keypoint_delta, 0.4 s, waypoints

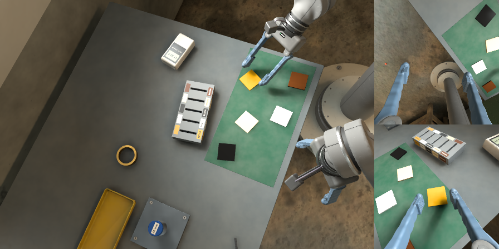R 81 928 429, -57 71 -43, -60 0 80, 62. L 194 807 112, 0 100 0, -32 0 95, 124. Camera 962, -13 95 28, 99 14 0

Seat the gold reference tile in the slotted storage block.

R500507500503499496497499503 L500500500
